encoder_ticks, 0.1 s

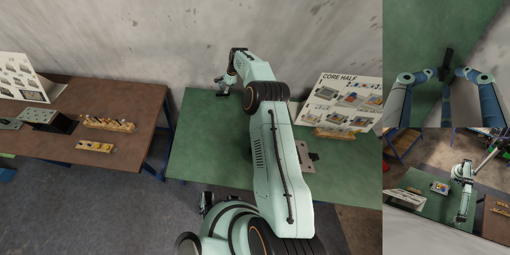R joints -7 62 39 -1 62 9, 714 91 891, 16 2 -99, 99 -3 16, 41, tips 0 -29 147, 24 14 146, -25 14 146. Torso joints 274. Base. Camera 38 220 1506, 49 7 -87, 15 -99 0
1968,2752,2487,2039,2755,2148,41,0,-29,147,24,14,146,-25,14,146,274,0,0,2048

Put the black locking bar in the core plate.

1968,2762,2475,2039,2757,2147,32,0,-23,146,21,12,146,-21,12,146,274,0,0,2048
